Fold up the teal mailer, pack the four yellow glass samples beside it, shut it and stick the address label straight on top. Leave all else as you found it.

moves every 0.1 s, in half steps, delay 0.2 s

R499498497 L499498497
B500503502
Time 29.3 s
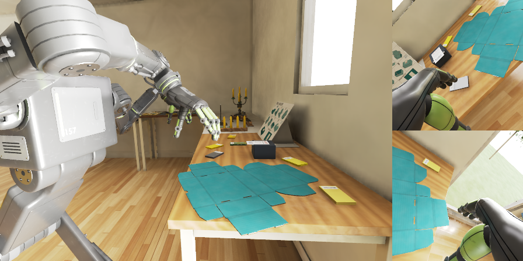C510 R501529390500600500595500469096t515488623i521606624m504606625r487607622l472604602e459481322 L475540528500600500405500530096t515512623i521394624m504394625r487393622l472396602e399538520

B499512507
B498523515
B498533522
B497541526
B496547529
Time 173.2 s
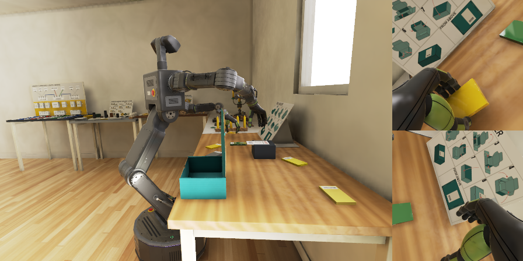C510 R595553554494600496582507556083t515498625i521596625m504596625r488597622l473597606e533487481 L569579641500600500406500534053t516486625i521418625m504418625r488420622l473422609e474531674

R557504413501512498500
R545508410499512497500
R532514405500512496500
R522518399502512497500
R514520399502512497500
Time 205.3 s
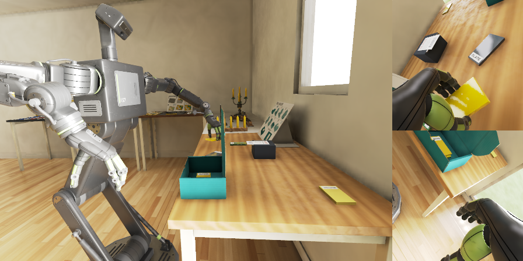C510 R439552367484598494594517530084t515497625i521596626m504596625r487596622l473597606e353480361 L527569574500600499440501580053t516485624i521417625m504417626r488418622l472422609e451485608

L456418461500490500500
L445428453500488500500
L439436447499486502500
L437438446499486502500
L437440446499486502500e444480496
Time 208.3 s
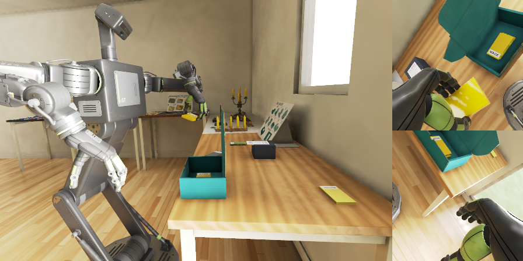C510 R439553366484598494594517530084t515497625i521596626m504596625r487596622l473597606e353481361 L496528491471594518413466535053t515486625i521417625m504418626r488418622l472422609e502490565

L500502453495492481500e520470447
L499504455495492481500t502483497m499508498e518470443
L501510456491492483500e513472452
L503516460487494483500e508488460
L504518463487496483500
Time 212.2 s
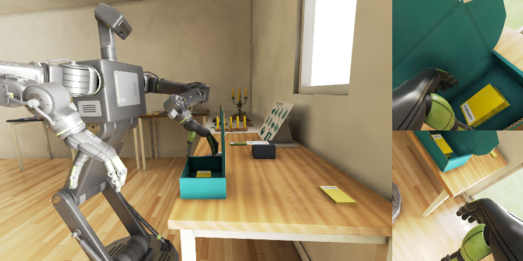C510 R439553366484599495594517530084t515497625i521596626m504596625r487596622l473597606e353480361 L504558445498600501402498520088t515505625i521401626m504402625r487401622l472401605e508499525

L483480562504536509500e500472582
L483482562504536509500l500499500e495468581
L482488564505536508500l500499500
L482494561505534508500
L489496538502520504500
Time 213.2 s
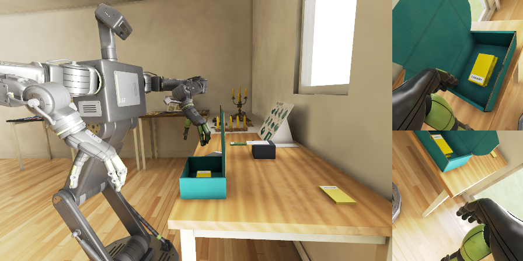C510 R439553366484599495594517530084t515497625i521596626m504596625r487596622l473597606e353481361 L497553468490599509424487563088t515505625i521401626m504402625r487401622l472401605e506491554

hold
L500498504
L500498504
hold
hold
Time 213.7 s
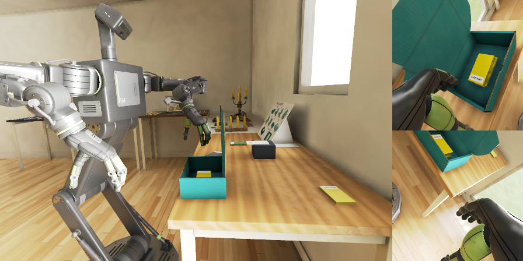C510 R439552366484599495594517530084t515497625i521596626m504596625r487596622l473597606e353481361 L497552469490599509423486563088t515505625i521401626m504402625r487401622l472401605e506491554

B500500497
B502501490
L498498503 B504503480
B506504469
B508505458
B509506449
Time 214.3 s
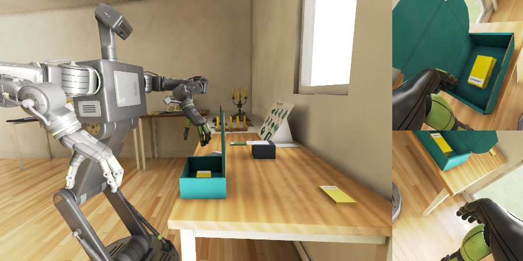C510 R435553365484599495595517526084t515497625i521596626m504596625r487596622l473597606e348481365 L498552465490599509426487566088t515505625i521401626m504402625r487401622l472401605e512491549

B511506442
B512507436
B514508429
B514508425
B515508423
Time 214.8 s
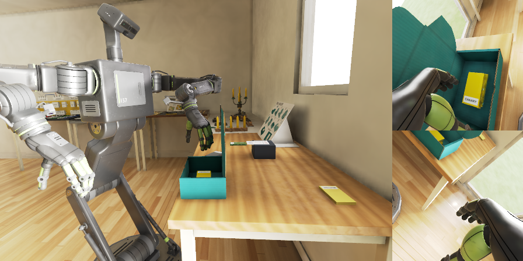C510 R416553362483599499598517505084t515497625i521596626m504596625r487596622l473597606e330481382 L499552447492599511442486581088t515505625i521401626m504402625r487401622l472401605e532491524

B515508422
B514508423
B514508426
B514508429
B512507435
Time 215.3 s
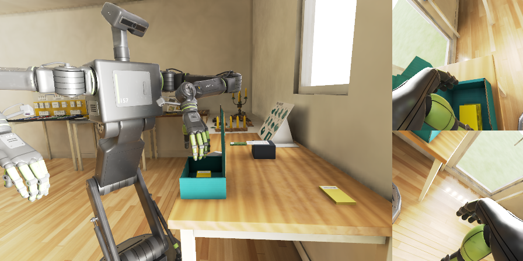C510 R390553366483599504596517476084t515497625i521596626m504596625r487596622l473597606e313481410 L494552422496599513468486594088t515505625i521401626m504402625r487401622l472401605e547491485

B511507441
B509506449
L501498503 B508505458
B506504466
B504503477
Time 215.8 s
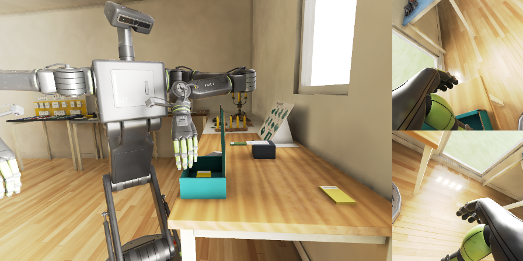C510 R371553373485599508587517455084t515497625i521596626m504596625r487596622l473597606e306481433 L485552404499599514491486599088t515505625i521401626m504402625r487401622l472401605e552491456

B502501488
hold
hold
hold
hold
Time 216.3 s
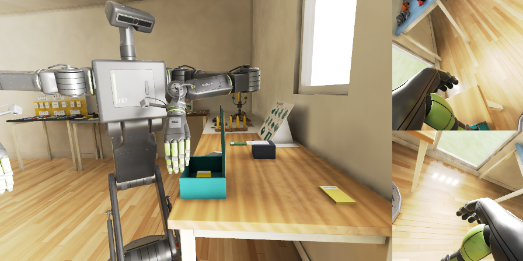C510 R366553376485599509585517450084t515497625i521596626m504596625r487596622l473597606e305481438 L482552400500599514497486599088t515505625i521401626m504402625r487401622l472401605e552491450

L523460497498488499500t500498500i500503500m500502500r500503500l500501500
L545422492497478501500t500496501i500501500m500501500l500502501
L555412491497474501500t500498500i500502500m500502500l500499500
L558416489498474499500t500496500i500501500l500501501
L568428485498472499500t500500499l500501500e512460531
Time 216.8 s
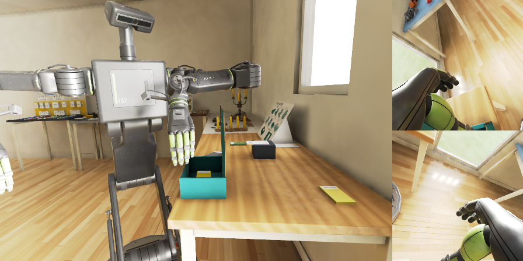C510 R366553376485599509585517450084t515497625i521596626m504596625r487596622l473597606e305481437 L488542399498599512486488598084t515502625i521403626m504403625r487403622l472402606e555484455

L581444479498470499500t500496500i500502500m500502500e515468537
L591464473498472499500t500502500i500500499m501500500
L596482472498474499500t500502500i500499500m501500500
L596492472497474498500m500499500l499497499
L598500473497474498500
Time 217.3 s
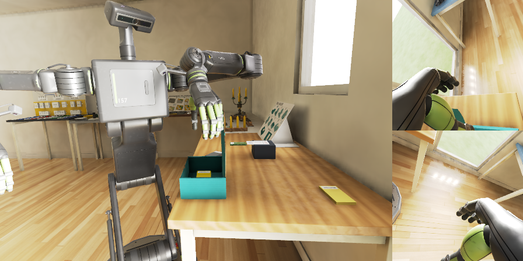C510 R366553376485599509585517450084t515497625i521596626m504596625r487596622l473597606e305480437 L509526392496599510460490591081t515500625i521405625m504405625r487404622l473406607e558478464

L600504474497474498500
L600506478497474498500e506502520
L598514489497472498500
L598520501497472498500
L597532514498472496500
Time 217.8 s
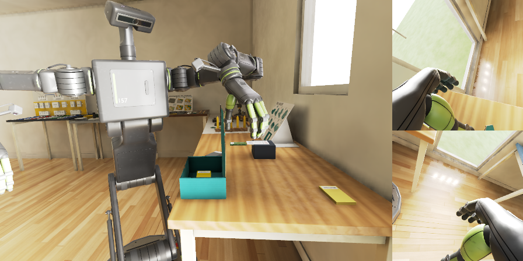C510 R366552376485599509585517450084t515497625i521596626m504596625r487596622l473597606e305480437 L536528385495600506438492578083t515502625i521404626m504404625r487404622l472403606e561480470

L590538524498474496500
L587542527498474499500
L586544528498474499500e504514528
L586544531498474496500e503510525
L586542531498474496500e503514523
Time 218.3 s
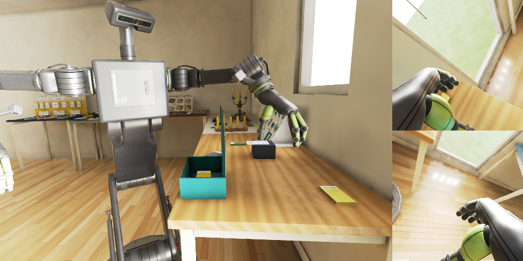C510 R366552376485599509585517450084t515497625i521596626m504596625r487596622l473597606e305480437 L562538389495600503420494560083t515502625i521404626m504404625r487404622l472403606e563485479

L587544529499474497500e502514513
L586544528499474497500
L587544529498474496500
L586544531498474496500
L585542530499474497500
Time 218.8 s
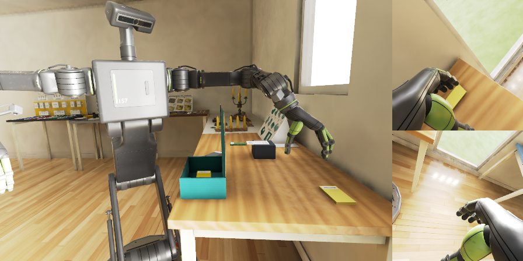C510 R366552376485599509585517450084t515497625i521596626m504596625r487596622l473597606e305481438 L587551396497600501408497538083t515502625i521404626m504404625r487404622l472403606e563489482

L586542528499474497500
L586544528498474496500e497516475
L579540524499476495500
L547522515499486497500
L513504506
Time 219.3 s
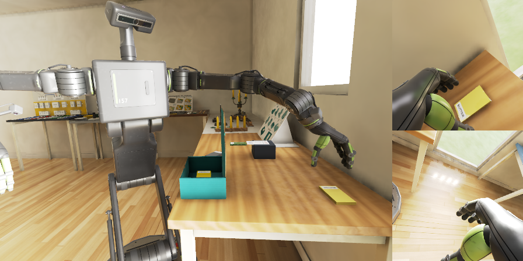C510 R367552376485599509585517450084t515497625i521596626m504596625r487596622l473597606e305481438 L611564404499600500401499514083t515502625i521404626m504404625r487404622l472403606e562494477

hold
hold
hold
hold
L498498499
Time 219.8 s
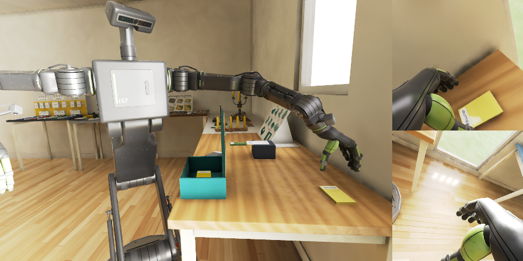C510 R366552376485599509585517450084t515497625i521596626m504596625r487596622l473597606e305481438 L615565405500600500400500510083t515502625i521404626m504404625r487404622l472403606e562495477

L497498498
L497498498
hold
hold
L499532502t500498500i500502500m500502500r500502500l500502501
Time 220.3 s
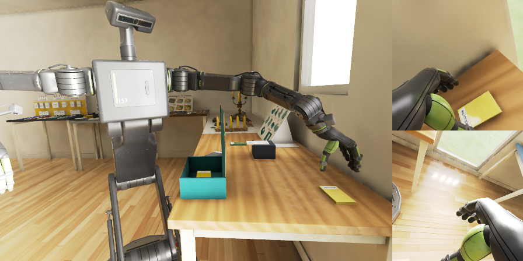C510 R367552376485598509585517450084t515497625i521596626m504596625r487596622l473597606e305481438 L615566405500600500401500510083t515502625i521404626m504404625r487404622l472403606e562495476

L497568501i501500500m500501500
L497580501t500492501i500503500m500503500
L498572499t500498500i501500500m500501500
L499554502t500492500i500504500m500503500
L499532502t500501500i500499500m500501500
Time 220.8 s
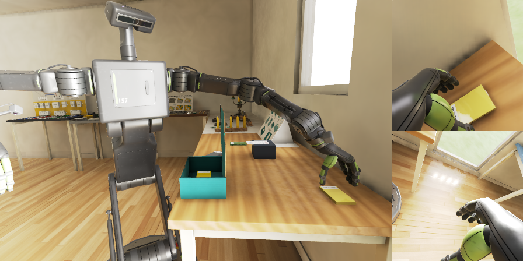C510 R367552376485598509585517450084t515497625i521596626m504596625r487596622l473597606e305481438 L614582404499600500401499510076t515497625i521406626m504406625r487405622l472405607e559503471

L499522502t500504499i500500499m500499500
L499520502m500499500
L499512502
Lm500498501
hold
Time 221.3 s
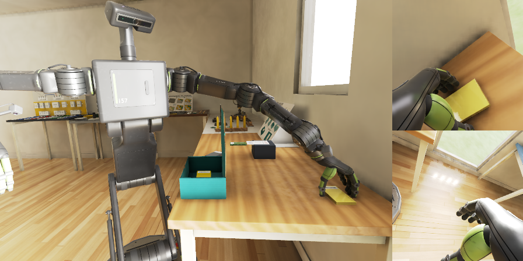C510 R366552376485599509585517450084t515497625i521596626m504596625r487596622l473597606e305481438 L614588404500600500400501510078t515500624i521406625m504407624r487405622l472405607e557506469

hold
L499504502t500498500i500502500m500501501r500502500l500501501
L498500503t500492500i500508500m500506501r500506500l500505502
Lt500486501i500514501m500513501r500512500l500510502
Lt500487500i500514500m500512500r500512500l500515501
Lt500489500i500513500m500512500r500512500l500513500
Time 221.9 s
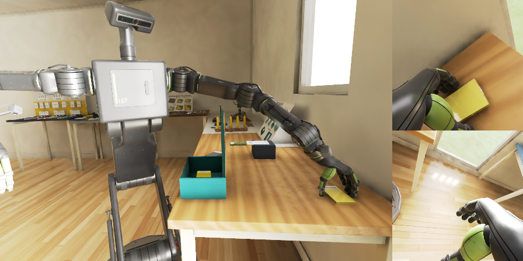C510 R366552376485599509585517450084t515497625i521596626m504596625r487596622l473597606e305481438 L614587405501600500400501510071t515496624i521411625m504408625r487409622l472408608e558506470

Lt500503500i500501500m500512500r500512500l500511500
Li500499500m500512500r500499500l500505500
L497502501t500495500i500502500m500499500r500501500l500499500
Lt500485499i499506500r500501500
Lt501477497i499509499m500498499
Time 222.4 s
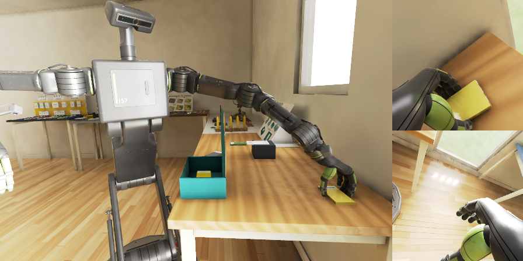C510 R366552376485599509585517450084t515497625i521596626m504596625r487596622l473597606e305481438 L615587405500600500401500510057t515493625i521419625m504423626r487422622l473426609e558506469

Lt501480498m500501500
Lt500481497i500511498m501505499r500503499l500502500
Lr501504499
hold
L499494502i500511499r500503500e502490501
L498482503e506484506
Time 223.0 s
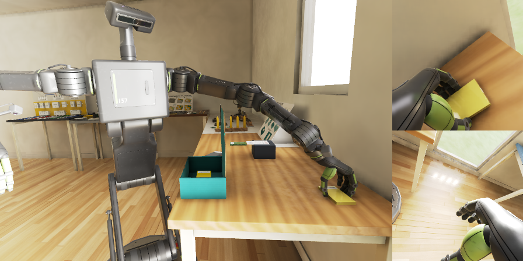C510 R366552376485599509585517450084t515497625i521596626m504596625r487596622l473597606e305481438 L614588405500600500401500510053t516488624i521420625m504420625r488421622l473424609e558506469

L499460502e510476511
L499446502
L499460502
hold
hold
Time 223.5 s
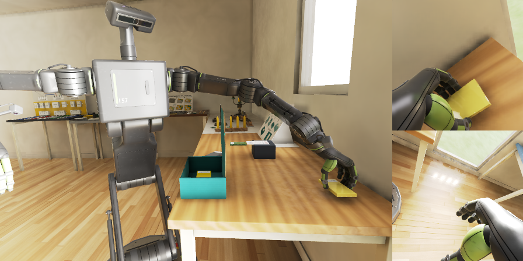C510 R367552376485599509585517450084t515497625i521596626m504596625r487596622l473597606e305480438 L614579405500600500401500510053t515488624i521420625m504420625r487421622l473425609e560501472

hold
L499460502
L499422502
L498408503
L498418503
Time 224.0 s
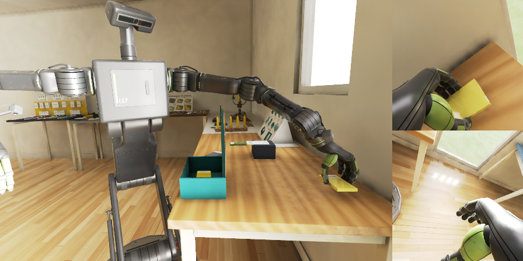C510 R367552376485598509585517450084t515497625i521596626m504596625r487596622l473597606e305480438 L615571404500600500400500510053t515488624i521420625m504420625r487421622l473425609e561497475

L499448502
L500482500
hold
hold
hold
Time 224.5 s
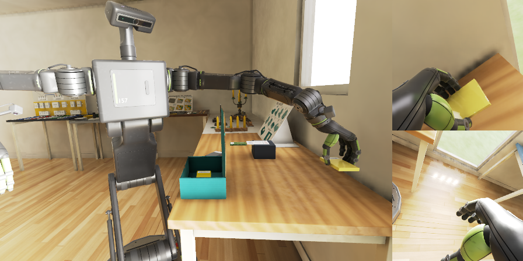C510 R367552376485598509585517450084t515497625i521596626m504596625r487596622l473597606e305480438 L614560405500600500401500510053t515488624i521420625m504420625r487421622l473425609e562493478

B499498505
B498495513
B497492523
B496488531
Lt499482498m500505500r501504499 B494485540
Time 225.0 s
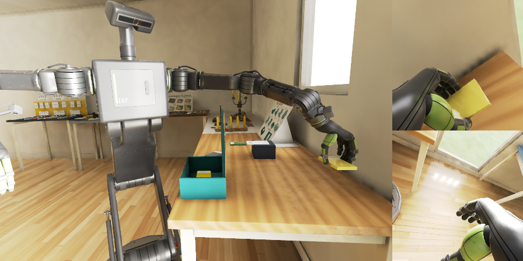C510 R369552374485598508586517453084t515497625i521596626m504596625r487596622l473597606e305480433 L615561412499600500400499506053t515488624i521420625m504420625r487421622l473425609e560493482

B493482548
B493479556
B492476562
B491475567
B491474571
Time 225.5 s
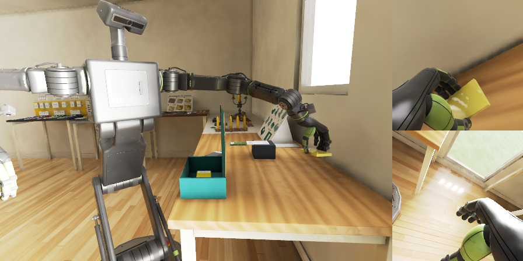C510 R379552362483598505594517470084t515497625i521596626m504596625r487596622l473597606e305480408 L614560448500600500401499487053t514488624i521421625m504420626r488423621l473425609e545493506

B491472575
B490471577
B490470580
Lt502481498m500506498 B490469580
B490470579
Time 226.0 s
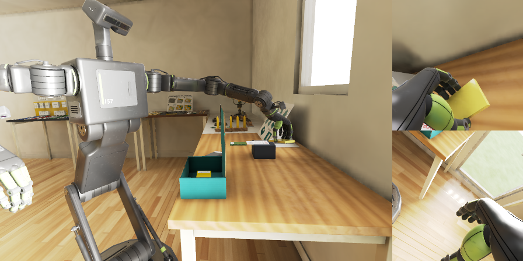C510 R398552350483598500598517499084t515497625i521596626m504596625r487596622l473597606e314480372 L598560499500600499409499459053t514488624i522420625m504420626r488424621l473425609e516493535

B491471577
B491472574
B491474569
B492476565
B493479558
